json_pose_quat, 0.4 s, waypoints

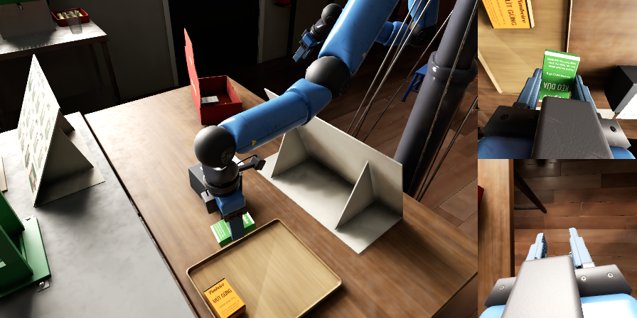R 398 -216 157, 49 -19 -85, -36 -93 0, 40. L 275 693 113, -9 -8 -99, 77 -64 -2, 51. Base. Camera 61 1108 676, 33 -70 -63, -90 -43 0
{"right": {"position": [0.398, -0.216, 0.157], "rotation": [0.050, 0.945, -0.176, 0.271], "gripper": 0.040}, "left": {"position": [0.275, 0.693, 0.113], "rotation": [0.018, 0.903, 0.425, -0.060], "gripper": 0.051}, "base": [0.000, 0.000, 0.000]}

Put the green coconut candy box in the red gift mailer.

{"left": {"position": [0.388, 0.608, 0.138], "rotation": [0.015, 0.908, 0.407, -0.096], "gripper": 0.048}}
